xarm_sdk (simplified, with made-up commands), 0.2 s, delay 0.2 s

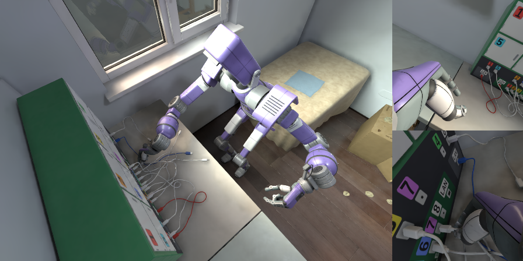R 713 -164 39, 77 25 -58, 0 -92 -39, 0, tips 10 44 122, 17 50 124, 7 45 63, -10 43 56. L 357 402 163, 42 -73 -54, -86 -50 0, 12, tips 15 -27 124, 15 -66 126, 7 -43 74, -10 -40 66. Base. Camera 675 400 1006, -30 -45 -84, -76 64 -7
right.set_servo_cartesian([713.0, -164.2, 38.8, -146.4, -45.4, -25.3])
right.set_gripper_position(0)
right.move_thumb(10.4, 44.5, 121.6)
right.move_index(17.0, 49.7, 124.1)
right.move_middle(6.7, 44.6, 63.1)
right.move_ring(-10.2, 42.7, 56.0)
left.set_servo_cartesian([357.3, 401.7, 163.2, 180.0, -57.2, -59.7])
left.set_gripper_position(109)
left.move_thumb(15.3, -27.5, 124.2)
left.move_index(15.1, -66.0, 125.7)
left.move_middle(6.6, -43.5, 74.1)
left.move_ring(-10.0, -40.3, 66.3)
base.move(0.0, 0.0, 0.0)

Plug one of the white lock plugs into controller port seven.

right.set_servo_cartesian([725.9, -161.7, 42.5, -145.8, -45.9, -25.5])
right.set_gripper_position(2)
right.move_thumb(18.6, 69.6, 108.6)
right.move_index(23.0, 21.8, 107.1)
right.move_middle(6.7, 44.5, 63.0)
right.move_ring(-10.2, 42.7, 56.1)
left.set_servo_cartesian([358.6, 401.9, 162.6, 179.7, -57.1, -59.4])
left.set_gripper_position(112)
left.move_thumb(15.0, -27.0, 124.9)
left.move_index(15.0, -66.4, 125.7)
left.move_middle(6.5, -43.5, 74.2)
left.move_ring(-10.0, -39.8, 66.4)
